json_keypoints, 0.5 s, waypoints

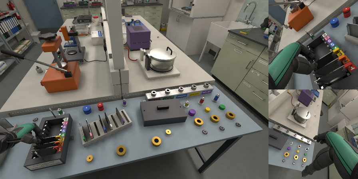R 428 -415 548, 0 0 -100, 100 0 0, 96, tips 15 -12 123, 21 106 124, 4 106 125, -13 107 122, -28 104 102. L 389 418 98, 9 -4 -100, -99 -14 -8, 0, tips 15 -40 124, 23 -53 125, 6 -52 125, -11 -42 56, -22 -42 50. Base. Head -2 41. Camera 85 -3 649, 75 -3 -66, -4 -100 0
{"right": {"points": [428.3, -414.9, 667.5, 370.3, -414.8, 547.6, 486.3, -414.7, 547.5], "thumb": [15.0, -12.0, 123.1], "index": [21.1, 105.6, 124.2], "middle": [4.0, 106.3, 125.3], "ring": [-12.5, 106.7, 121.6], "little": [-28.1, 104.4, 102.2]}, "left": {"points": [378.1, 423.7, 217.3, 378.8, 416.9, 97.1, 398.5, 419.8, 98.7], "thumb": [14.7, -40.5, 123.8], "index": [22.6, -52.6, 125.4], "middle": [6.1, -51.9, 124.9], "ring": [-10.6, -42.5, 55.6], "little": [-22.2, -41.6, 50.5]}, "base": [0.0, 0.0, 0.000], "head": [-0.037, 0.716]}

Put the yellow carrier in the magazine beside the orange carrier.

{"right": {"points": [428.3, -415.0, 667.5, 370.2, -415.0, 547.6, 486.2, -414.9, 547.5]}, "left": {"points": [378.6, 424.1, 210.0, 378.9, 416.9, 89.8, 398.6, 419.8, 91.4], "thumb": [14.7, -39.8, 124.2], "index": [23.3, -52.9, 125.4], "ring": [-10.8, -42.7, 55.5], "little": [-21.1, -39.8, 52.1]}, "base": [0.1, -0.2, 0.000]}
